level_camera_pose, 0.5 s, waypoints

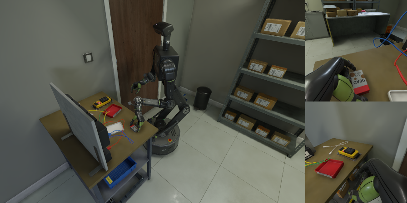R -155 788 1194, -29 71 -64, -91 0 41, 19, tips 15 23 124, 15 71 125, 6 43 74, -10 41 66, -21 39 59. L -119 893 830, -41 81 -42, -71 0 70, 54, tips 15 0 124, 15 -93 126, 7 -44 74, -10 -40 66, -22 -39 59. Base. Camera 909, 2 60 80, 100 -3 0
R461697548471571436409500541019t500500500i500500500m500500500r500500500l500500500 L470723458459581458429500570054t500500500i500500500m500500500r500500500l500500500 B500500500

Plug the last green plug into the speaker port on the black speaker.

R461697549471571436409499541018l501500499 L470723458459581458429500570043t500491500i500504500m500501499
